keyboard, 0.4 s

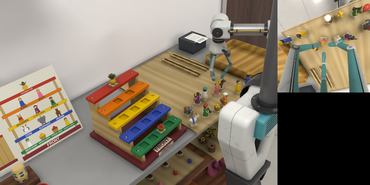R 315 907 1379, 0 100 0, -99 0 14, 37, tips 0 -25 200, 22 13 199, -21 12 199. Base. Camera 1028, -5 57 82, 100 9 0

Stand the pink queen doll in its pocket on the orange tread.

> d2 f34 s2
